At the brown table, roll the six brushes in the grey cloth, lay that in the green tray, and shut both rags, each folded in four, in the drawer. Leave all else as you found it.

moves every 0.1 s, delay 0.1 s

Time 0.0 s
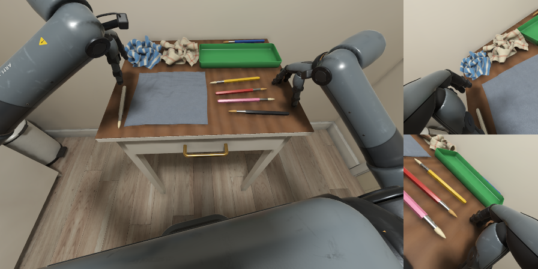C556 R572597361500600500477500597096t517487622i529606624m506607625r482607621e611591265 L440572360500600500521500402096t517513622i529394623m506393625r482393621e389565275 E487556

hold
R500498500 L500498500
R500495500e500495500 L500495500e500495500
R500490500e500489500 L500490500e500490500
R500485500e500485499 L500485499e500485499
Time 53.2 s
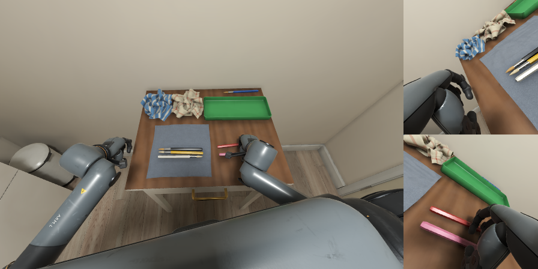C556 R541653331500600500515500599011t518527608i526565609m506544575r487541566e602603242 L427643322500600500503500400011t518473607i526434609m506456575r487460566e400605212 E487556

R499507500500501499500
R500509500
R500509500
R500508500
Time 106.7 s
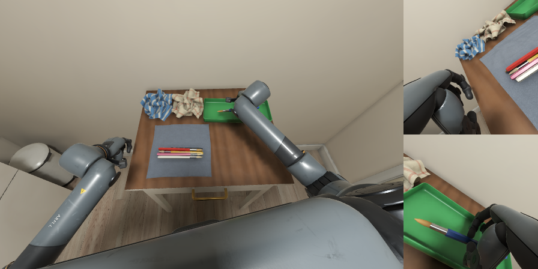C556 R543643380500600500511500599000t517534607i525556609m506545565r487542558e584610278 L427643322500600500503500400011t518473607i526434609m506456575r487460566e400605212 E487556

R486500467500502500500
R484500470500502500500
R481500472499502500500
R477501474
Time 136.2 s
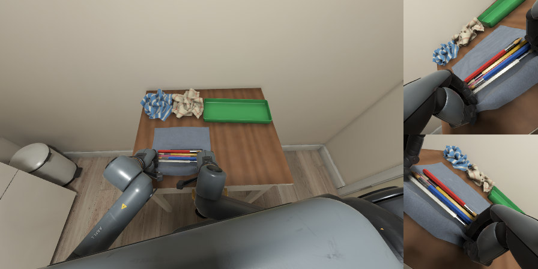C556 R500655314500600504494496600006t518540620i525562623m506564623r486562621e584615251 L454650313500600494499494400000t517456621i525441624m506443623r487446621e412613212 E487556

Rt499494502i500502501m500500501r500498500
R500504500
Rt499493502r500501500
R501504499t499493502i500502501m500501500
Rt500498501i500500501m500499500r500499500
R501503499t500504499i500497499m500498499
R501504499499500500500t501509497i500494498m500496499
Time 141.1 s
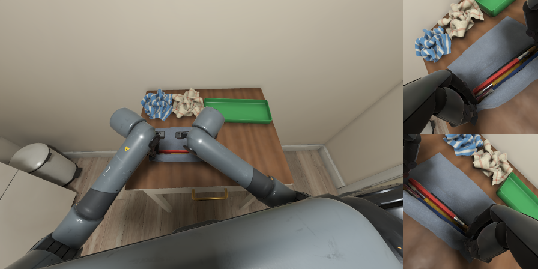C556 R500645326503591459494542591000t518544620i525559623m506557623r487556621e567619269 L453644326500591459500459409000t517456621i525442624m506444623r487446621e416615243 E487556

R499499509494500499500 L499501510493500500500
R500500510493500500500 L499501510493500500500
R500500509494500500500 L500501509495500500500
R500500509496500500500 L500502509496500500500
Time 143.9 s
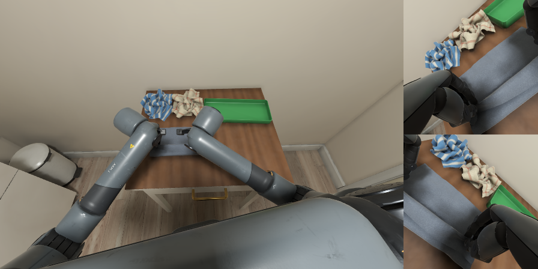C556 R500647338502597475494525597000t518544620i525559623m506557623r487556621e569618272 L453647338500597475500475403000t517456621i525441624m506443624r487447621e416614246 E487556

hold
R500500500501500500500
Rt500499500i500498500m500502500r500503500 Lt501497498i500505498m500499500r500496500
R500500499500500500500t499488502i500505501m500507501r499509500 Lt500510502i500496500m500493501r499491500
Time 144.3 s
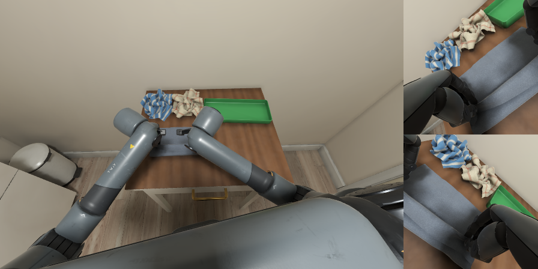C556 R499647338502597476494524597000t518544620i525559623m506557623r487556621e569617272 L453647338500597475500475403000t517456621i525441624m506443624r487447621e416614246 E487556

Rt499482503i501509501m500510501r499508499 Lt500518502i501491500m500489501r499487500
R500500500i501509501m500508501r499509500 Lt500518503i501490501
Rt500491501 Lt499511501r499494500
hold
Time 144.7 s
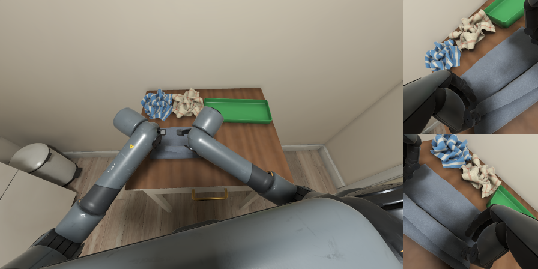C556 R500647338502597476494524597021t517529623i525566625m506567624r486565621e569618272 L453647338500597475500475403020t517471623i525434624m506434625r486434621e416614246 E487556

Lt500501500
hold
hold
R500501502501500500500 L500500502501500500500
R500501504502500500500 L499500504502500500500
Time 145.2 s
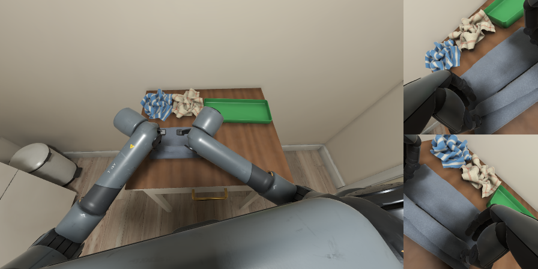C556 R499647338502597476494524597026t517526623i525568625m506568625r486568621e569618272 L453647338500597475500475403026t517475624i525432625m506432625r486432621e416614246 E487556

R500501507503500500500 L499501507504500500500
R500501509504500500500 L500501509505500500500
R500502511505500501500 L500502510505501500500
R500503511505500501500 L500503511505501500500
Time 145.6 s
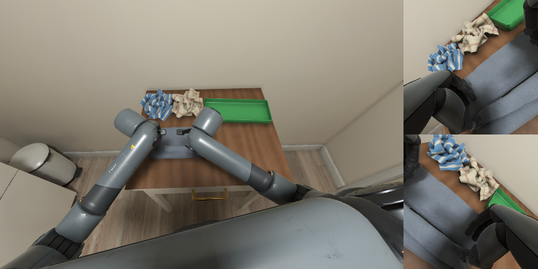C556 R499647341502598480494520598026t517526623i525568625m506568625r486568621e569617273 L453647341500598480500480402026t517475624i525432625m506432625r486432621e416614246 E487556

R500503511505500500500 L499503511505500500500
R500502511505499500500 L499502510505500500500
R501501510504499501500 L498501509504500500500
R502499509504499501500 L498499509504501500500
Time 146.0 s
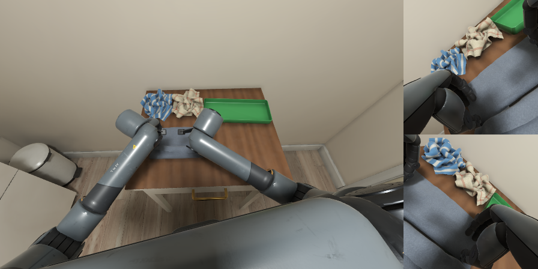C556 R499649347501599488493512599026t517526623i525568625m506568625r486568621e570617274 L452648347500599488499488401026t517475624i525432625m506432625r486432621e416614246 E487556

R503496508504497500500 L497496509505503500500
R504494508504496500500 L495494508505504500500
R504493508505496501500 L495493507504504500500
R505493507505496501500 L495492507504504500500
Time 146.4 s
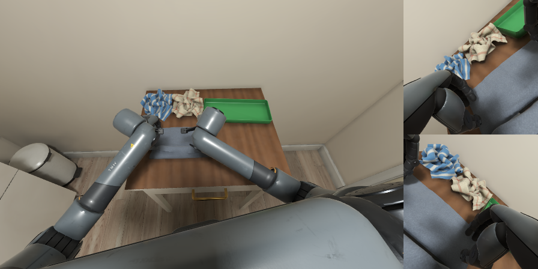C556 R501647351501600494489506599026t517526623i525568625m506568625r486568621e572616275 L451646351500600495494495400026t517475624i525432625m506432625r486432621e415613247 E487556

R505494506503497500500 L496493506504503500500
R503494505502497500500 L497495504503503499500
R502496504502498500500 L498497503
R501498502 L498498502501501500500
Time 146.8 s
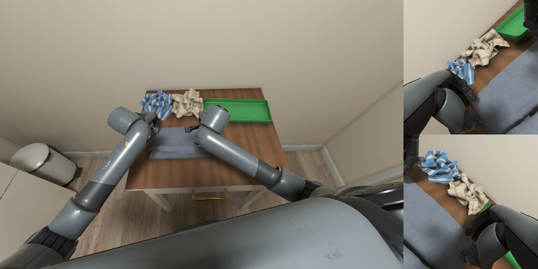C556 R502644354500600499484501599026t517526623i525568625m506568625r486568621e575615275 L449644353500600499490499401026t517475624i525432625m506432625r486432621e413612247 E487556

R501499501
L500499500
hold
hold
R498500498501499501500 L502500499501501500500
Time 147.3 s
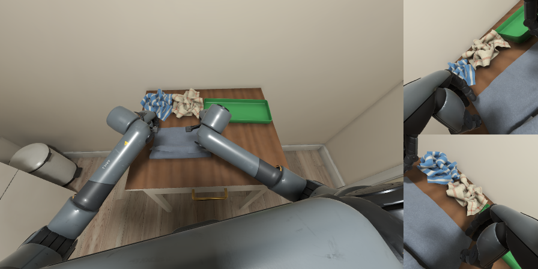C556 R503644354500600499484501599026t517526623i525568625m506568625r486568621e576615275 L449643354500600500489500401026t517475624i525432625m506432625r486432621e413612247 E487556

R497500496502498501500 L503500497501502500500
R495499493502497501500 L505499494502503499500
R493499491503497501500 L508499492503503499500
R491499488504496501500e506499495 L510499490504504499500
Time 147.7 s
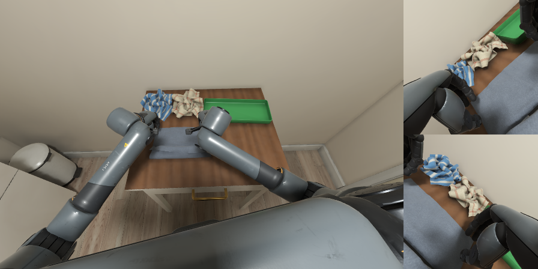C556 R502644353499600501482499598026t517526623i525568625m506568625r486568621e576615274 L450643353500600501487501401026t517475624i525432625m506432625r486432621e412612245 E487556

R490499486505494501500 L511499488505506499500
R489498485505494501500 L513499487505506499500
R488498485505494502500 L514499487505506499500
R488499485505494502500 L513499487505506499500
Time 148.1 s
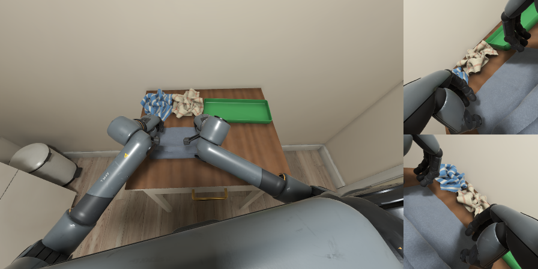C556 R497643347497600508474491596026t517526623i525568625m506568625r486568621e579615271 L455643348502600509479509403026t517475624i525432625m506432625r486432621e412614239 E487556

R489499485505494501500 L513499487505506499500
R488499484505494501500 L513498487505507498500
R489499484505494502500 L512499487504506498500
R491501485504495502500 L510502486503505499500
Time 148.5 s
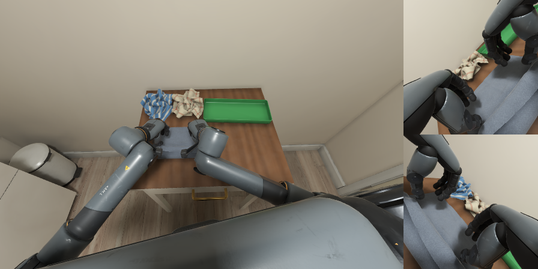C556 R492643341494599516465483592026t517526623i525568625m506568625r486568621e580615267 L461642342505599516470517406026t517475624i525432625m506432625r486432621e411614232 E487556

R494505485502496501500 L506505487502503500500
R497508488 L503508490501501500500
R500510493 L501510493
R500510497 L500510497
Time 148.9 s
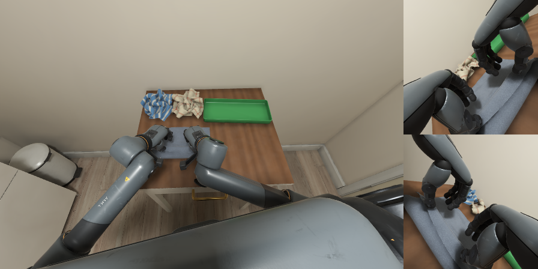C556 R489644335491598519460479589026t517526623i525568625m506568625r486568621e582615263 L464644337507598519466521408026t517475624i525432625m506432625r486432621e411614227 E487556

R500508500 L500509500
R500506501 L500506501
R500504501 L500503500
R500502500 L500502500
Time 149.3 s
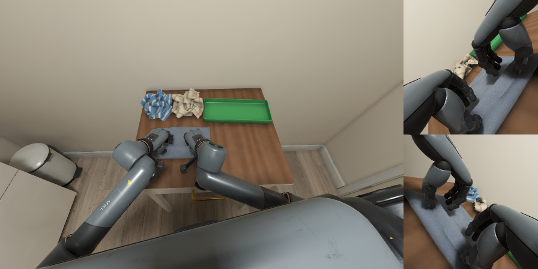C556 R489648334491598519460479589026t517526623i525568625m506568625r486568621e582615261 L464648336507598519466521408026t517475624i525432625m506432625r486432621e412614225 E487556

L500501500
hold
hold
hold
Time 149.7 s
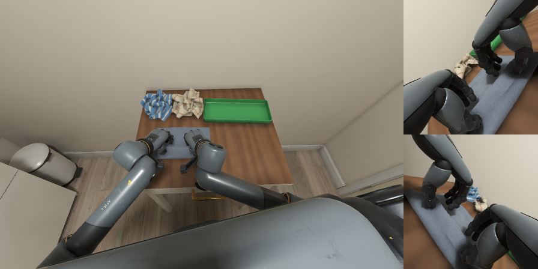C556 R489648334491598519460479589026t517526623i525568625m506568625r486568621e582615261 L464648336507598519466521408026t517475624i525432625m506432625r486432621e412615225 E487556

hold
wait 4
R500501500 L500501500
R500502501 L500502500t500500499
R500503502 L500502501
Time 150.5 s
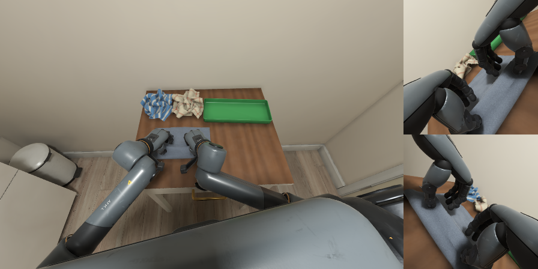C556 R489649334491598519460479589026t517526623i525568625m506568625r486568621e582615261 L464648337507598519466521408026t517475624i525432625m506432625r486432621e412615225 E487556

R500502503 L500501503
R500500504 L500500504t499500500
R500499505 L500500504t500500501
R500498505 L500499504
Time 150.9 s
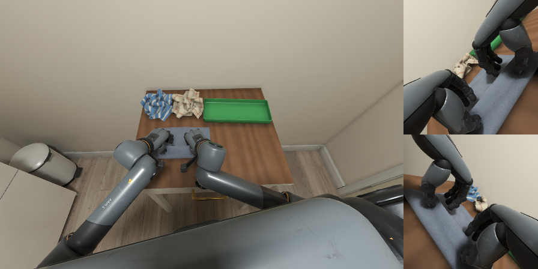C556 R489649335491598519460479589026t517525623i525568625m506568625r486568621e582616262 L464649338507598519466521408026t517475623i525432625m506432625r486432621e412615226 E487556

R500498505 L500499505
R500499505 L500499505
R500500505 L500500504
R500500505 L500500504
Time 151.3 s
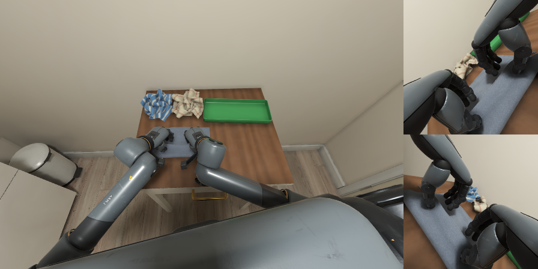C556 R489649338491598519460479589026t517525623i525568625m506568625r486568621e581615263 L464648340507598519466521408026t517475624i525432625m506432625r486432621e412615228 E487556

R500499505 L500500504
R500499506 L500500504
R500500506 L500501504
R500500505 L500501504
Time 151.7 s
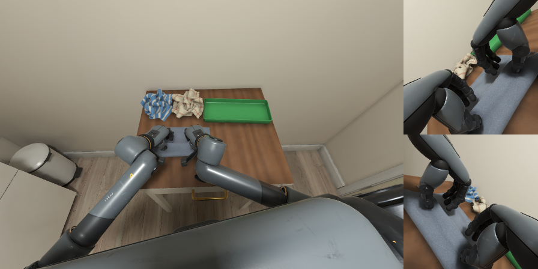C556 R489648340491598519460479589026t517525623i525568625m506568625r486568621e581615265 L464649341507598519466521408026t517475624i525432625m506432625r486432621e412615230 E487556

R500500505 L500501504
R500501505 L500501504
R500502505 L500502504
R500501505e500499505 L500502503
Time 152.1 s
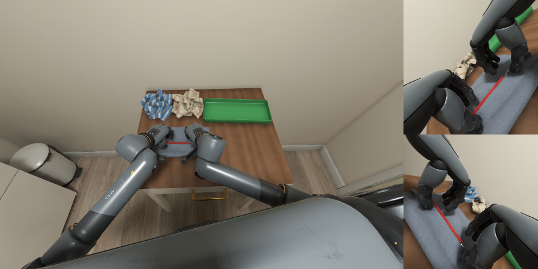C556 R489649342491598519460479589026t517525623i525568625m506568625r486568621e580615266 L464649343507598519466521408026t517475624i525432625m506432625r486432621e413615231 E487556

R500501505e500499506 L500502503
R500502505e499500504 L500502503
R500503504e499500502 L500503503
R500503504e499500502 L499503503
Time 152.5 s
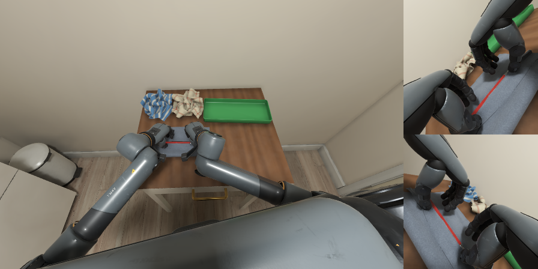C556 R489649344491598519460479589026t517525623i525568625m506568625r486568621e580615268 L464650344507598519466521408026t517475624i525432625m506432625r486432621e413615232 E487556

R499503504e499500502 L500503503
R499504504e498500502 L500503503
R500504504e499500501 L500503503
R500503504e499500502 L500503503
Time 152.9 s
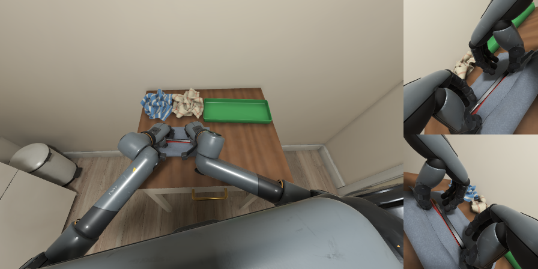C556 R488651346491598519460479589026t517525623i525568625m506568625r486568621e579615269 L464651346507598519466521408026t517474624i525432625m506432625r486432621e413615234 E487556

R500503504e499500502 L500504503
R500503504e499500502 L500504504
R500500501 L500501501
R500501499 L500501499t499501500
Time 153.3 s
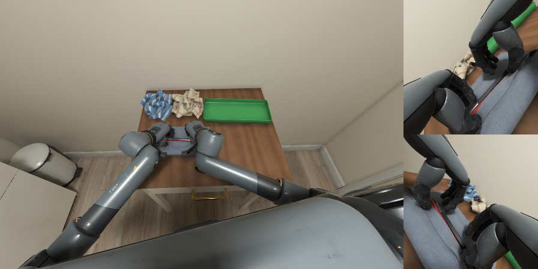C556 R488651348491598519460479589026t517526623i525568625m506568625r486568621e579615271 L464651347507598519466521408025t517474624i525432625m506432625r486432621e414615235 E487556

hold
hold
hold
hold
